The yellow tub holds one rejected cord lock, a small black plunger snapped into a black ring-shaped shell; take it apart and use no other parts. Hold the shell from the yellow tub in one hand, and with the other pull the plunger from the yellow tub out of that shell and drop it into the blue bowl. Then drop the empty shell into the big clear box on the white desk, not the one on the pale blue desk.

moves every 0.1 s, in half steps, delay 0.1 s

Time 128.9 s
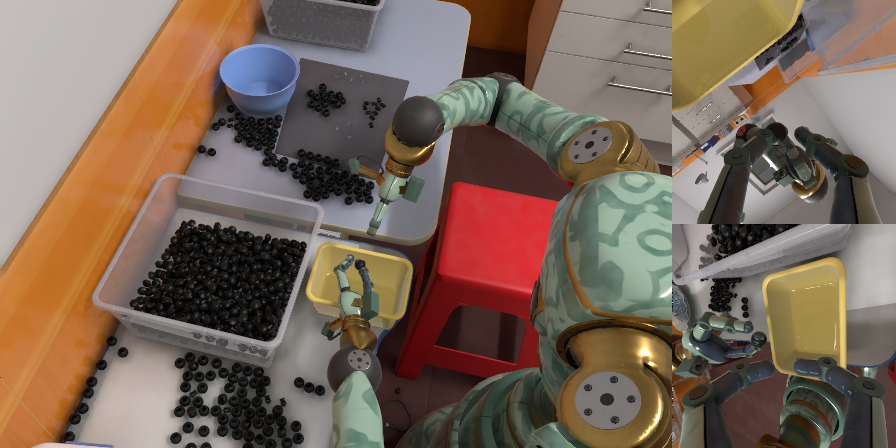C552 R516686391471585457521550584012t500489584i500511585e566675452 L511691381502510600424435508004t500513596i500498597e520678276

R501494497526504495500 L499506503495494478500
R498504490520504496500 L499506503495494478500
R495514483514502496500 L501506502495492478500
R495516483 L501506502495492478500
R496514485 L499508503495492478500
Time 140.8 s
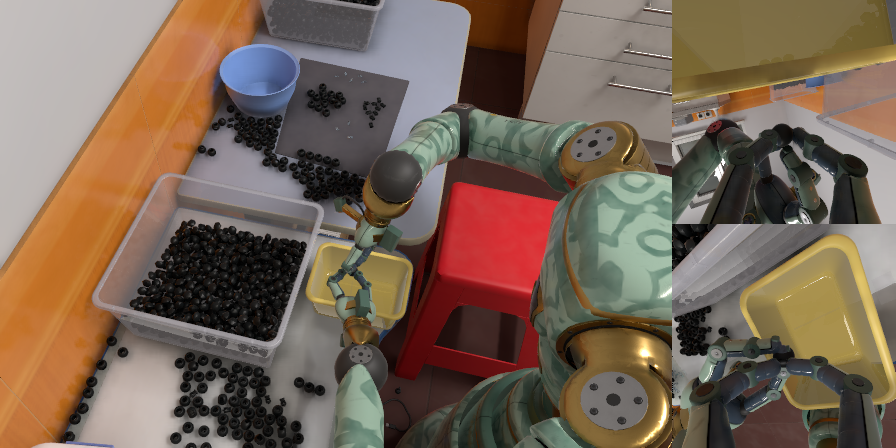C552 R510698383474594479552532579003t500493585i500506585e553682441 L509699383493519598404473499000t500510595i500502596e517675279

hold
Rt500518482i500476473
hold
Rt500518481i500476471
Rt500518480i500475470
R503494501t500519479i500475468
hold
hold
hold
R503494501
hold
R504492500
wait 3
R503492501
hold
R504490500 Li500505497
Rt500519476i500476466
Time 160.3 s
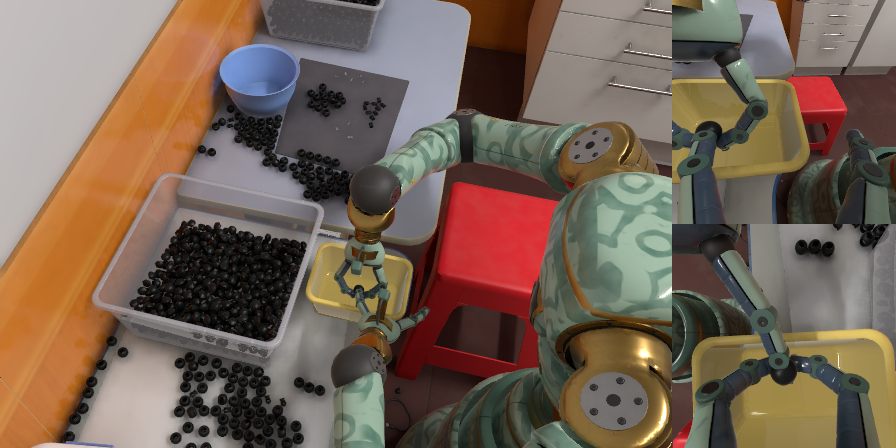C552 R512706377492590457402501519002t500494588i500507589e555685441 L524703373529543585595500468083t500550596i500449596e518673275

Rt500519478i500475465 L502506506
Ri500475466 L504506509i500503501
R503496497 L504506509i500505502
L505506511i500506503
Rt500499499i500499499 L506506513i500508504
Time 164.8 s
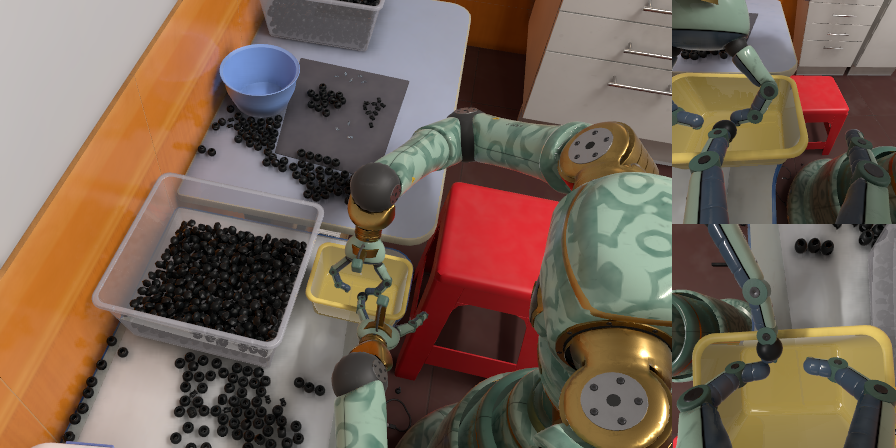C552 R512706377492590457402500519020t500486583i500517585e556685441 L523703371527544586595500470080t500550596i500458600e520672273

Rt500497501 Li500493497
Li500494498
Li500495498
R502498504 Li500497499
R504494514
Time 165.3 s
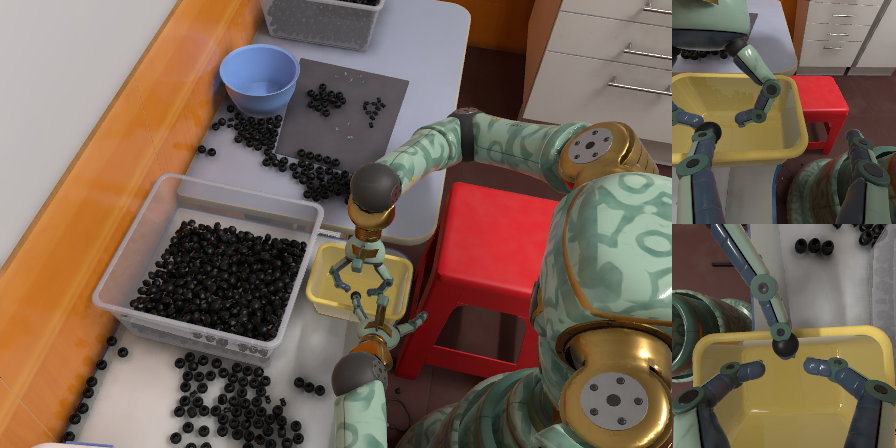C552 R512706377492590457402500519024t500483584i500517585e556685441 L523703371527544586595500470083t500550596i500449596e520672273

R507488521
R508476525498502501500 Li500501500
R508468525495508498500
R505474517483518492500 Li500501501
R505486511473528488500 L501498502501498497500i500501501
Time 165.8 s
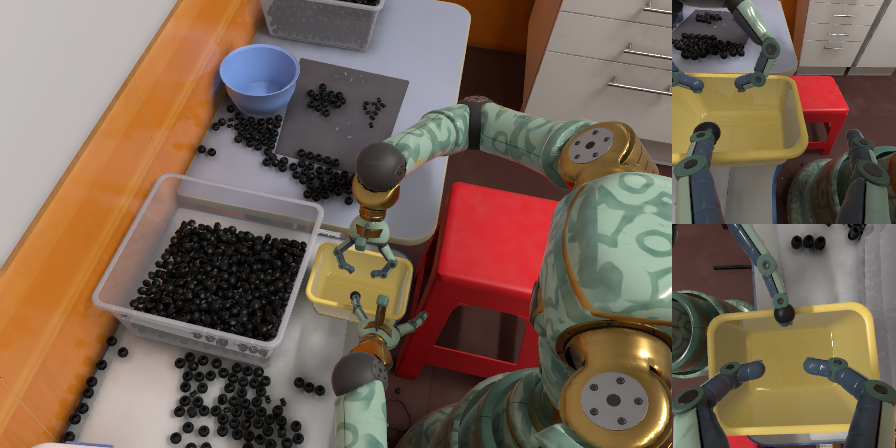C552 R514701383491588454403502523024t500483584i500517585e559682445 L523703371527544586595500470083t500550596i500449596e520672273

R506490513470532485500 L499492503501494487500
R507488517470530485500 L496488502502488473500i500502501
R507488517469528483500 L494484502503484466500
R506488515470528480500 L494482502503482462500
R506488515469528479500 L494482502502484460500
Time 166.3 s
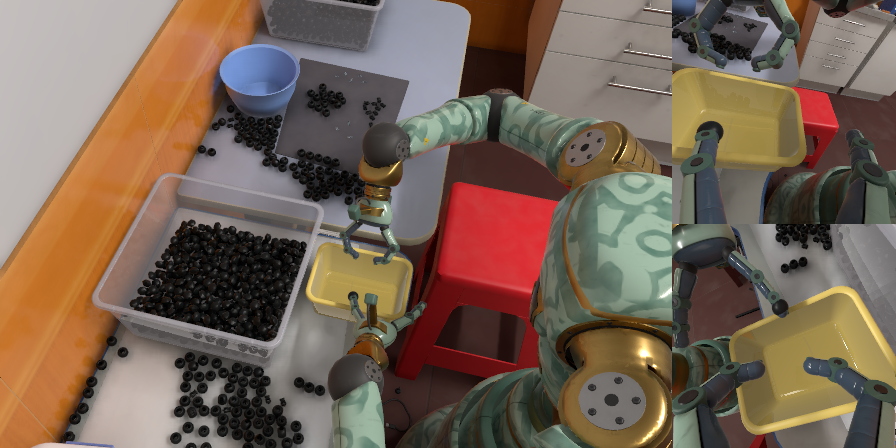C552 R515698387488574434415526545024t500483584i500517585e569682450 L522700372527537589596481479083t500550596i500451597e521673272

R506490515469526479500 L493484503502484460500e502504499
R506490513469524479500 L493484503502484460500
R505490511468524477500 L493482503502486460500
R507492510467522475500 L494482502504488459500
R507492510467520475500 L494482502503488457500i500500499
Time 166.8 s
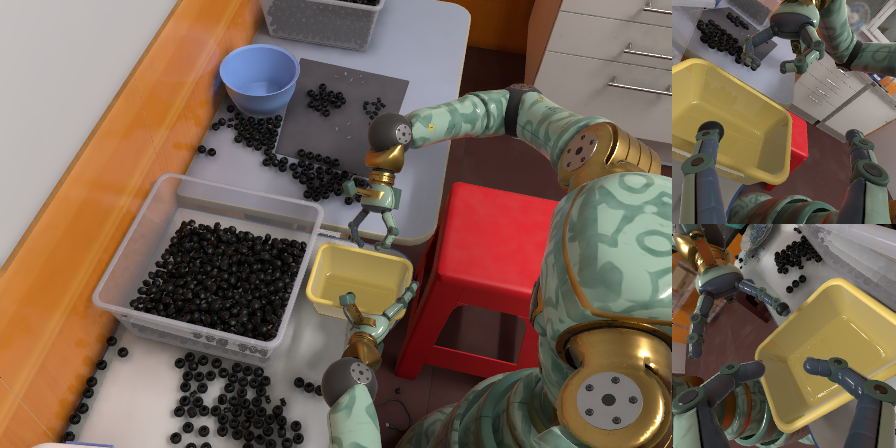C552 R516695390485555418435557551024t500483584i500517585e577681453 L519695373526524594584446491083t500550596i500451597e522675272

R506492508467518475500 L493482503503488457500
R505494507467516473500 L493482503504490459500
R504496505468514470500 L494484502504492459500
R503494503468512470500 L494484502503494457500e513528505
R503496503466512471500 L493482503505494456500e517536508
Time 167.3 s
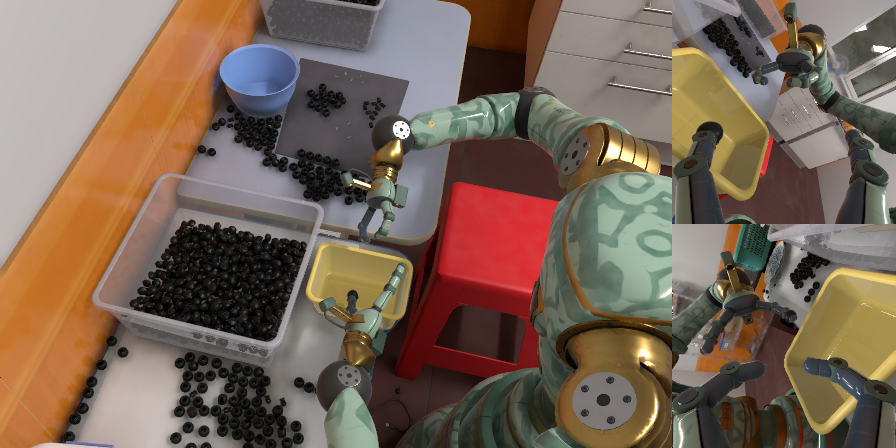C552 R516693392483533407461584537024t500483584i500517585e583682453 L517691374524511596557418495083t500550596i500451596e524678272

R505496502466510471500 L493482503505494456500e517534508
R504498500467508469500 L494482502503496457500e515530509
R503498497467506469500 L494484502503496457500e516530511
R501500491468504470500 L493484503506498458500e513526510
R501502487472502475500 L494484502505498461500i500499501e509524511
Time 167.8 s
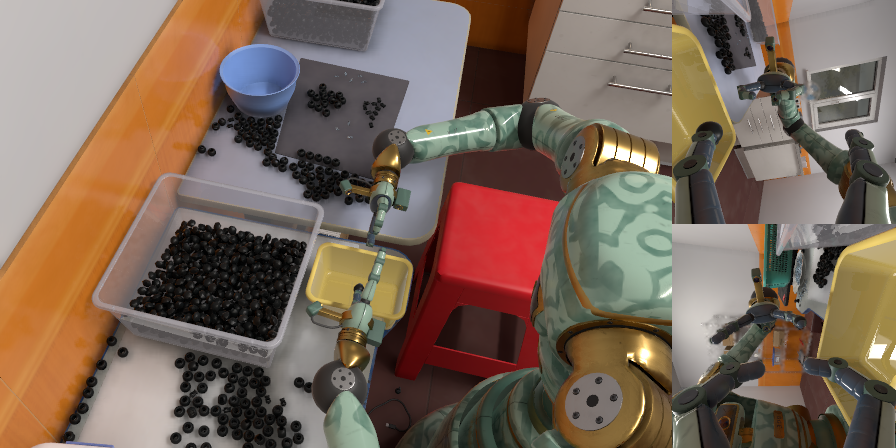C552 R517692392481508402490599510024t500483584i500517585e586686451 L515686375521498598521402493083t500550596i500451596e528687273

R499508477483502486500 L494486502503498466500e511522510
R495510469493502494500 L496488502502500475500e508518509
R495510467499500498500 L499494498503500488500e505510507
R495510469 L501498497i500501500
R496510471 L502498499500500500500i500501500
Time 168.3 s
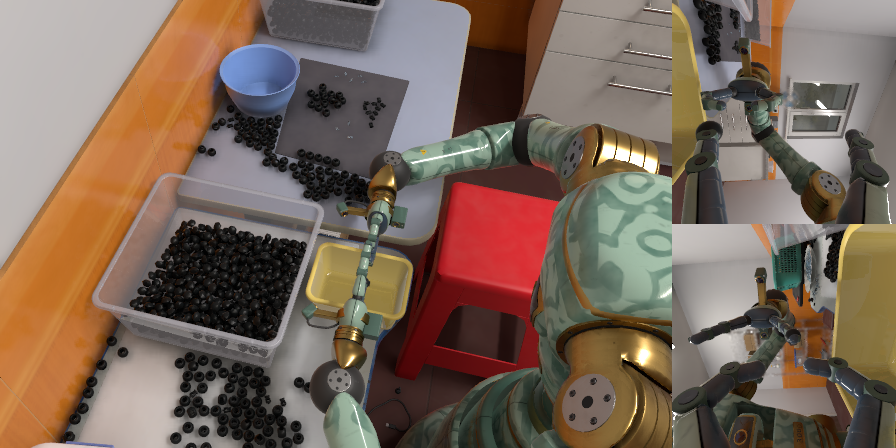C552 R516695385480500402500600500024t500483584i500517585e585692447 L513684375519490598498401490083t500550596i500450597e531692275

R498508475 Li500501500
R500502485
hold
R502500499
Li500500499
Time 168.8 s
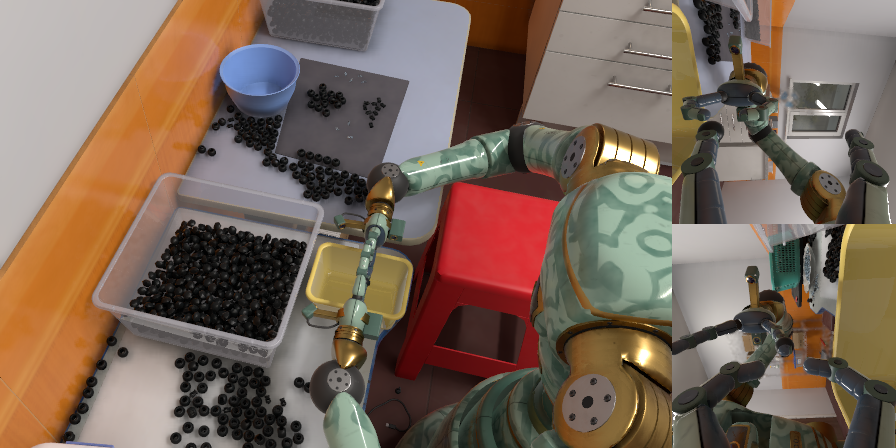C552 R515696381480500402500600500024t500483584i500517585e583694445 L513684375520490598498400490083t500550596i500451597e530691275

R500498496
R498498486
R499498477
R497498473 Li500499500
R495498474
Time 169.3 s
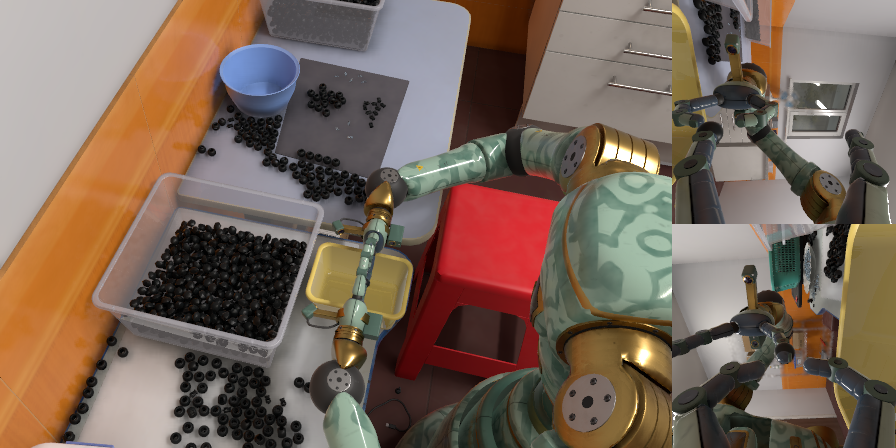C552 R514696378480500402500600500024t500483584i500517585e582695444 L513684375520490598498400490083t500550596i500451596e530691275

R495498474
R499500477
R501498487
R500498496
hold
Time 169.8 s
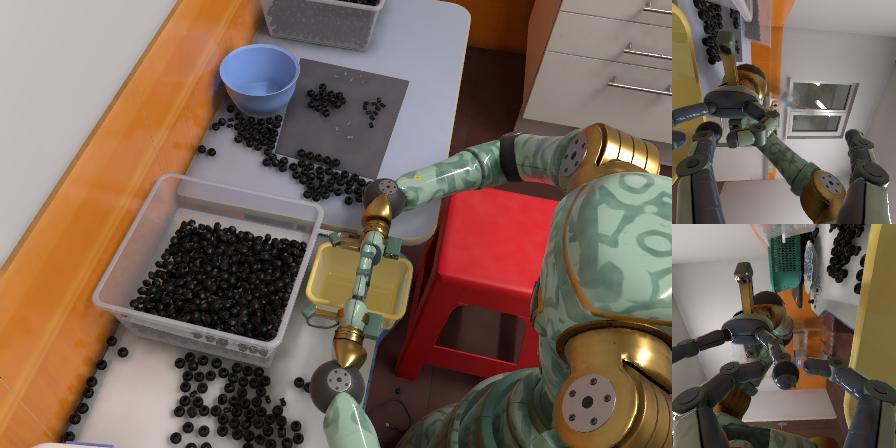C552 R513696373480500402500600500024t500483584i500517585e579697442 L513684375520490598498400490083t500550596i500450596e530691275

hold
Rt500506500i500495499
hold
Ri500495500
Rt500502500i500495500 Li500501501
Rt500501500i500495500
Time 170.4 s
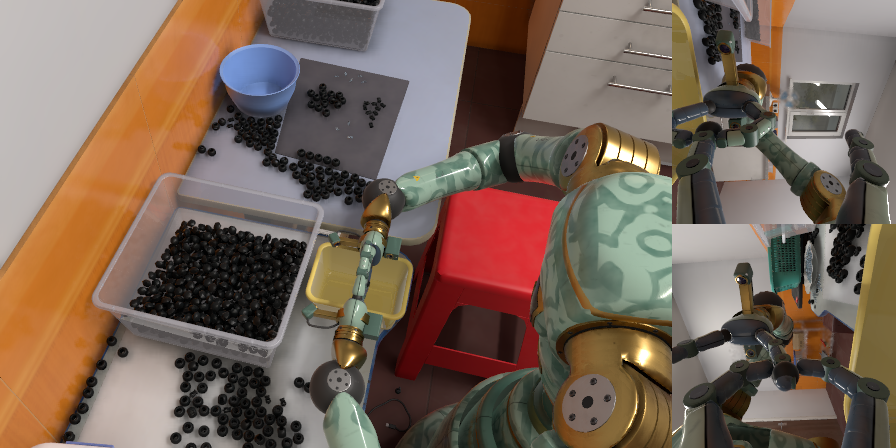C552 R513696373480500402500600500013t500489584i500512585e579697442 L513684375520490598498400490083t500550596i500450596e530691275

Rt500502500i500495500
Rt500503500i500500499
Rt500504500i500501500
Rt500504500
Rt500504500
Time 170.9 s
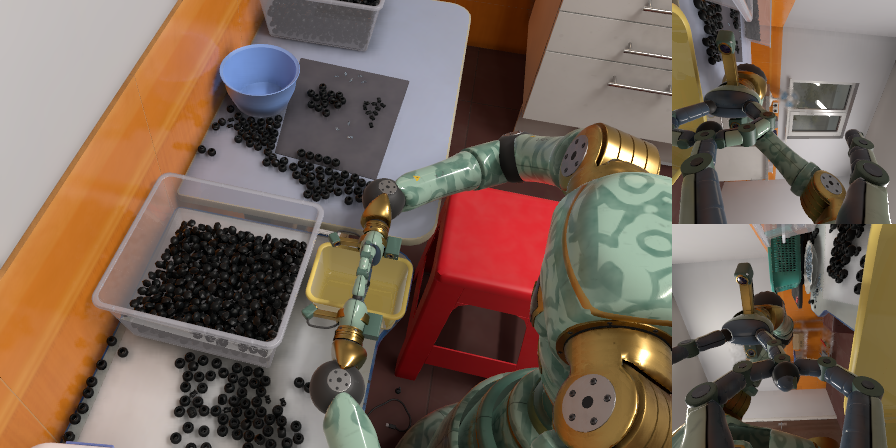C552 R513696373480500402500600500010t500490585i500511585e579697442 L513684375520490598498400490083t500550596i500450597e530691275

Rt500504499i500499499
Rt500505499
Rt500501498i500497498
Rt500508493i500484490 Li500503501
Rt500515486i500476478 Li500504501
Rt500518482i500475473
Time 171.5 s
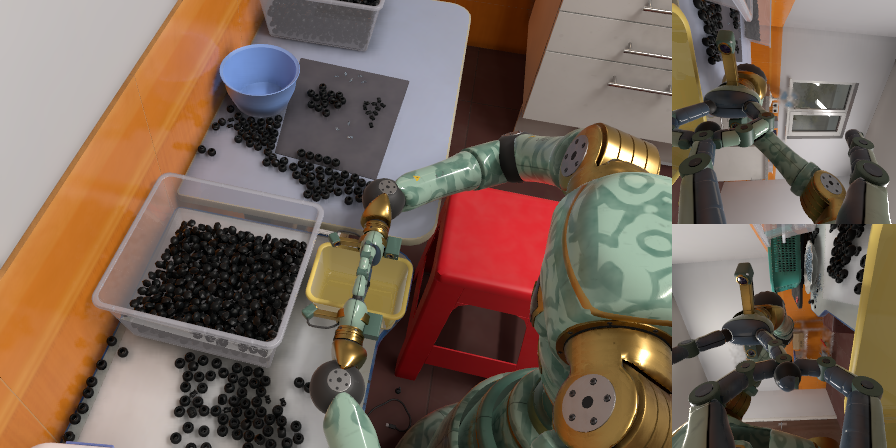C552 R513696373480500402500600500006t500492584i500509585e579697442 L513684375520490598498401490083t500550596i500450597e530691275

Ri500477476
Rt500519482i500476475
Rt500501500i500500501
Rt500505500
Rt500505497i500493497 Li500501501
Rt500513489i500481485 Li500501501
Rt500518481i500475472
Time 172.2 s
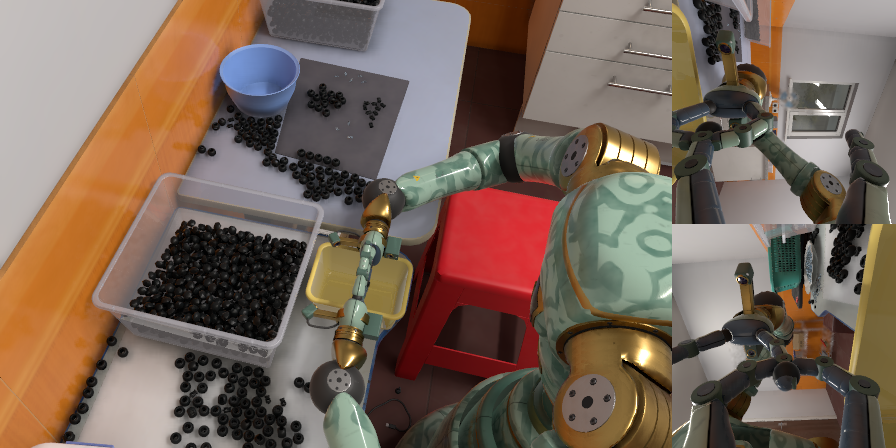C552 R513696373480500402500600500007t500492586i500510586e579697442 L513684375520490598498401490083t500550596i500450596e530692276

Rt500519480i500475470
Ri500475471
Rt500502499i500498499
R503500503t500505497i500492496 L501498497
Rt500512490i500481485
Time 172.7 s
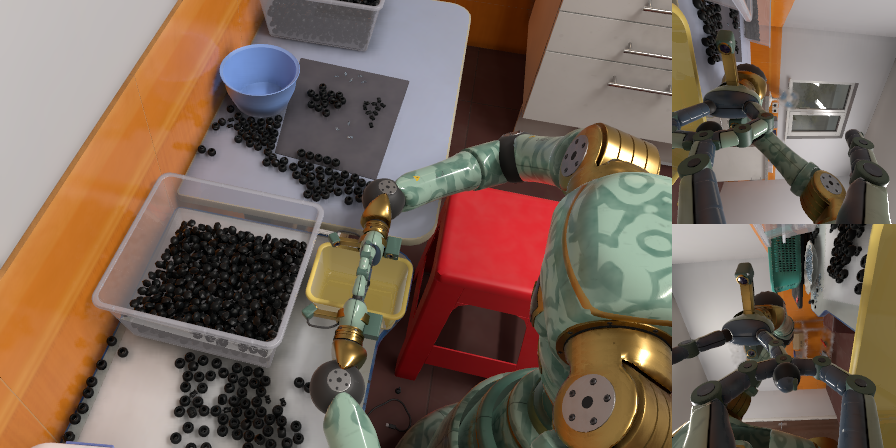C552 R513696373480500402500600500005t500492586i500508586e579697442 L513684375520490598498401490083t500550596i500451597e531692276

R502500504t500519480i500475472 L500498496
R502500506t500520478i500475469 L499498494
Ri500475469 L501498493
R503500507t500521478 L501498493
R504500509i500475468 L501498491
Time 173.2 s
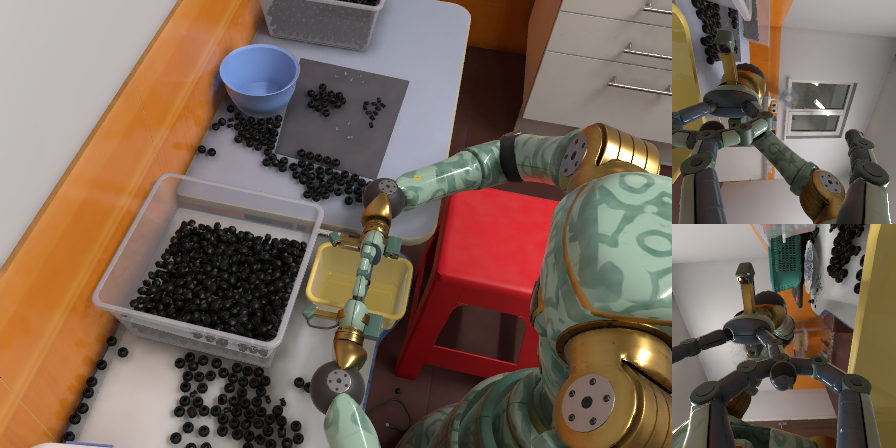C552 R513696373481500402500600500004t500492586i500506586e579697442 L514684375520489597498401489083t500550596i500452597e531692276

R502500510t500522477 Li500499500
R502500510t500522476i500474466 L498498490
R503500512 L497498488
R504500514t500523475i500474465 Li500498499
Rt500524474i500474463 L499498487
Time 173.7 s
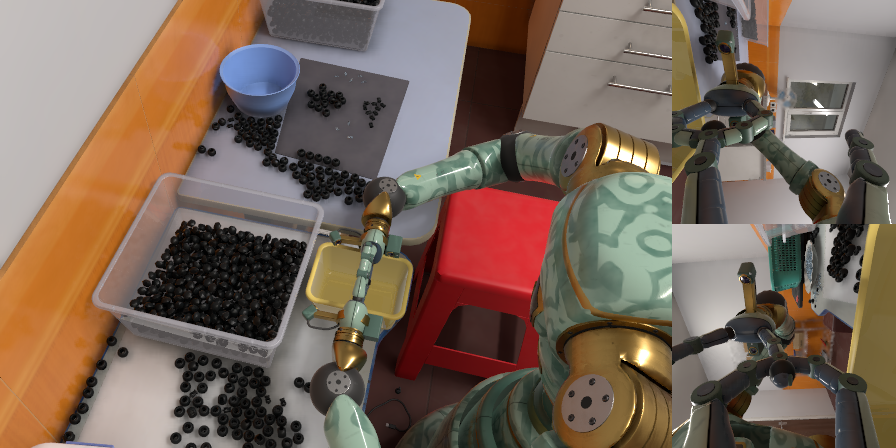C552 R514696374481500402500600500003t500492588i500506588e579697442 L514684375520488597497401488083t500550596i500452598e531692276

Li500497498
hold
Li500496497
R501500513t500525472i500474462 Li500495497
hold
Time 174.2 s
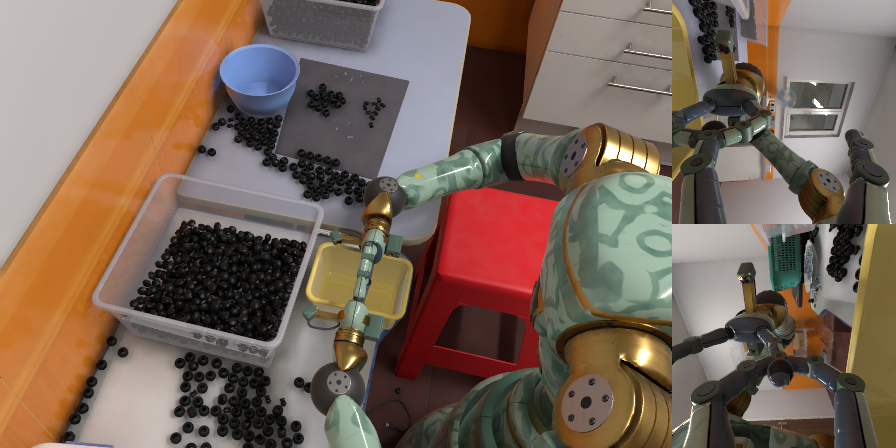C552 R514696374481500402500600500003t500491589i500505588e579697442 L514684375520488597497401488083t500550596i500453598e531693276

L496500486
R502500514 Li500495497
R503500516t500526470i500474460 L496500485i500494497
hold
R503498516 L497500482i500493497
R503498518
Rt500527468i500473459 L497500482
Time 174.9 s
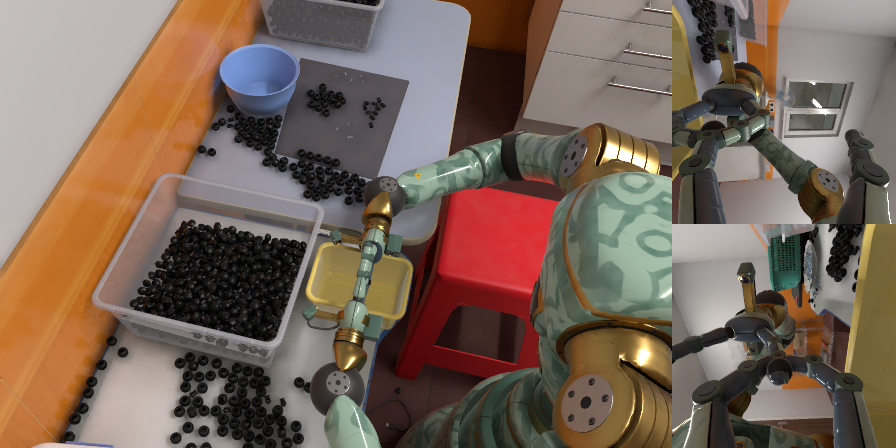C552 R514696374481500402500600500003t500491590i500504589e580696442 L514684375520487597497401487083t500550596i500453598e532693276

R502500519 Li500492496
hold
Li500492496
Rt500527467i500474457 Li500491495
hold
R503500518
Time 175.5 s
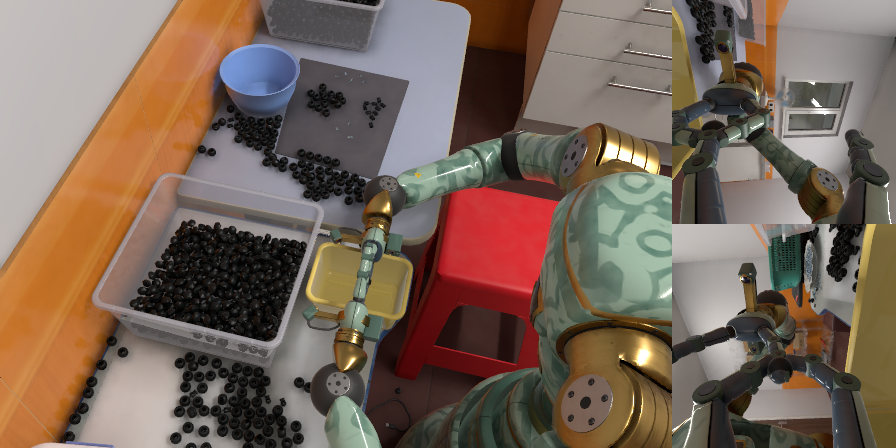C552 R514696374481500402500600500003t500490591i500504590e580696442 L514684375520486597498401487083t500550596i500453598e532693276

Li500490495
L494502481e503490486
R502500521 Le505494487
Li500490494
L496504480i500489494
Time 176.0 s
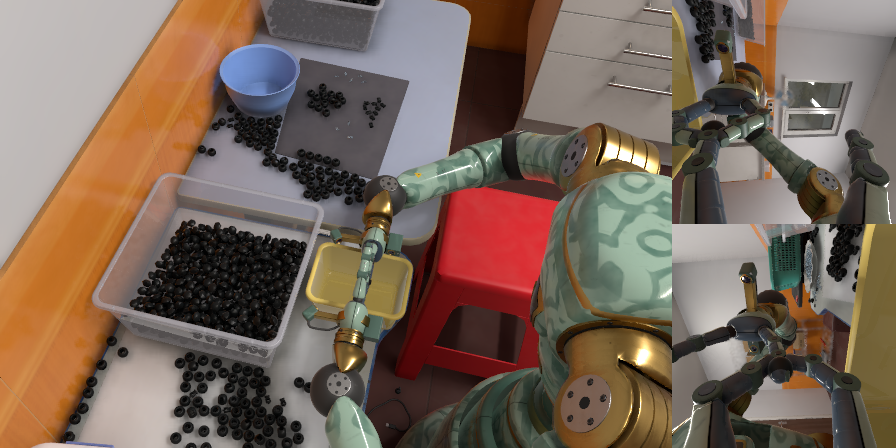C552 R514696374481500402500600500003t500490591i500505591e580696443 L514684375520486597497401486083t500550596i500452598e533694276

R503500523
hold
R502500521 Li500488493
Li500487493
hold
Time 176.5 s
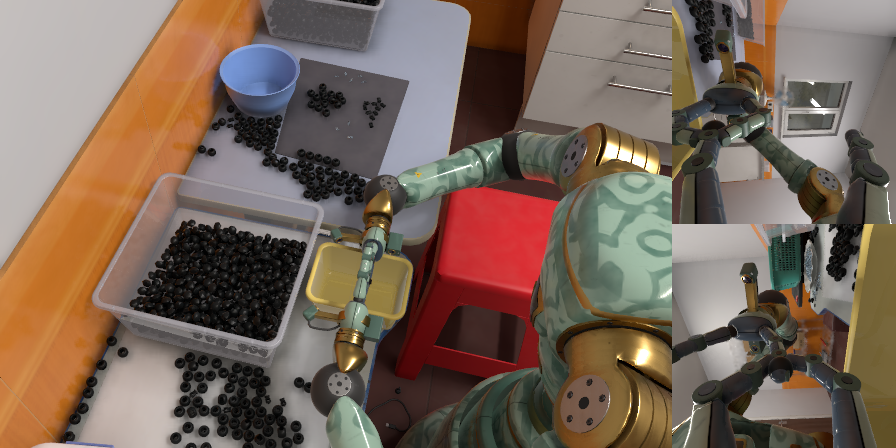C552 R514696375481500402500600500004t500490591i500505591e580696443 L514684375520486597497401486083t500550596i500453598e533695277

hold
L492502477i500487492
hold
L494502476i500486492
R502498499500500500500 L502498499500500500500
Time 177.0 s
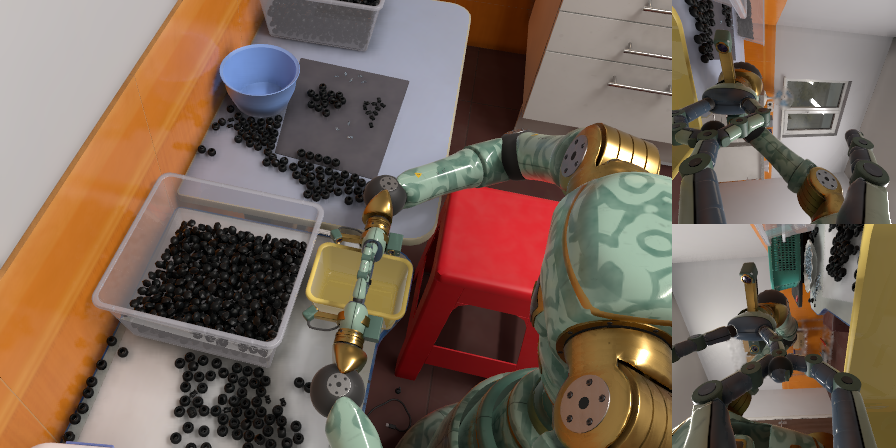C552 R514696374481500402500600500004t500490591i500505591e580696443 L514684375520485597497401486083t500550596i500452597e533695277

Li500486492
Rt500525470i500472455
Rt500522473 Li500497497
Rt500522474i500470454 Li500499499
R502496506 Li500501500
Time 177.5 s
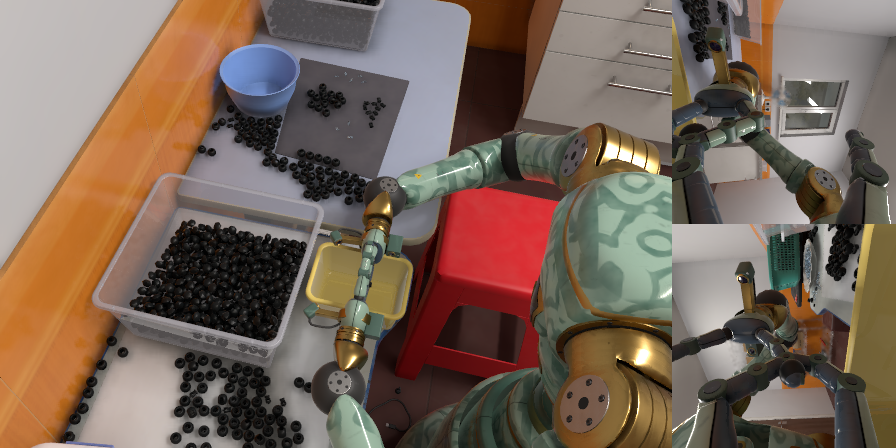C552 R514696374481500402500600500000t500497587i500508591e580696442 L514683376520484597497401484083t500550596i500443592e533696278

R503496507i500470453 L499502492494500502500i500502500
R502496510 L498500490i500502501
R503496512 L498498490494498501500i500502501
R503496512t500523472 L497498488492498501500i500503501
R504498514t500523471 L499498487i500503501
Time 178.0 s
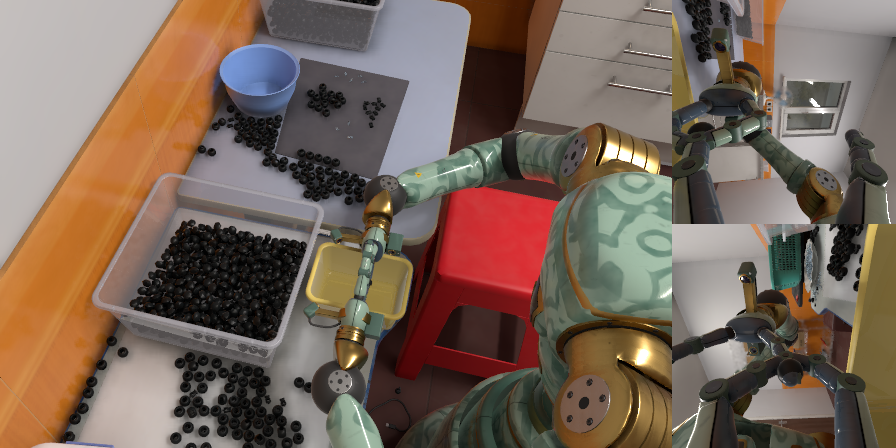C552 R514695374481500402500600500000t500496588i500507592e580696443 L514683376520485597497401486083t500550596i500446595e533695277

R504498515 L498496486i500503501
Rt500523470 L497496484492498501500i500503501
R503500518t500523469 L496496485490498502500i500503501
R504500520500502500500 L495496483i500503501
R504500520 L496496480490500502500i500503501
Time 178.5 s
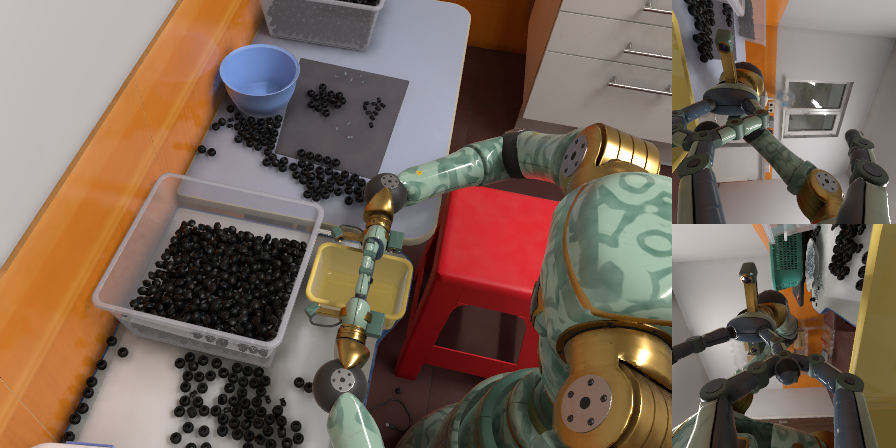C552 R514695375481499402500600499001t500495590i500506592e580696443 L514683376520487597497401487083t500550596i500449596e532694277

R505502522t500524468 L495496478488498503500i500503501
R503502523
Li500503500
hold
hold
